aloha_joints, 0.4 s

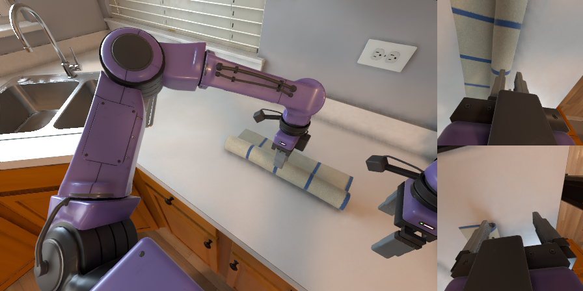R joints 143 33 49 110 104 87 -61, 446 -131 110, 0 0 -100, -100 -1 0, 94. L joints 132 26 49 95 -28 -85 -16, 514 124 78, 0 0 -100, -100 0 0, 23. Torso joints 704. Base. Camera 114 49 508, 56 43 -71, 61 -79 0
[2.309, 0.452, 0.858, 1.655, -0.482, -1.485, -0.286, 0.24, 2.488, 0.572, 0.864, 1.914, 1.813, 1.521, -1.066, 1.00, 0.704, 0.000, 0.000, 0.000]

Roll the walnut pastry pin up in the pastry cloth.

[2.337, 0.472, 0.849, 1.721, -0.488, -1.466, -0.265, 0.24, 2.489, 0.572, 0.864, 1.916, 1.812, 1.520, -1.064, 1.00, 0.704, 0.000, 0.000, 0.000]
